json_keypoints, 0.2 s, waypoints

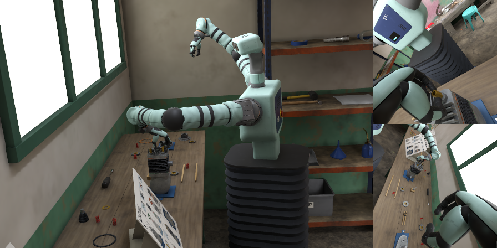R 441 -438 551, 8 -3 -100, 34 94 0, 12, tips 14 22 91, 14 57 92, 6 36 63. L 415 234 226, 0 1 -100, 83 56 0, 6, tips 14 -26 90, 15 -53 91, 6 -37 63. Base. Camera -304 1953 886, 31 -91 -28, -95 -31 -7
{"right": {"points": [430.9, -434.6, 670.7, 435.4, -452.9, 551.1, 446.1, -423.2, 551.2], "thumb": [14.4, 22.3, 90.8], "index": [14.3, 56.7, 91.8], "middle": [5.6, 36.3, 62.6]}, "left": {"points": [415.3, 232.6, 346.3, 425.7, 240.9, 226.3, 404.3, 226.4, 226.2], "thumb": [14.5, -26.3, 90.5], "index": [14.8, -52.7, 91.5], "middle": [5.6, -36.9, 62.5]}, "base": [0.0, 0.0, 0.000]}

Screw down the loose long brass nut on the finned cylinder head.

{"right": {"points": [429.9, -434.4, 671.0, 434.6, -452.8, 551.4, 445.3, -423.0, 551.5], "thumb": [14.7, 21.5, 90.4], "middle": [5.7, 36.3, 61.8]}, "left": {"points": [414.8, 234.8, 346.0, 421.5, 244.4, 226.0, 408.1, 225.6, 226.0], "thumb": [14.5, -27.2, 90.4], "index": [14.6, -49.0, 91.5], "middle": [5.6, -36.9, 62.2]}, "base": [0.0, -0.1, 0.000]}
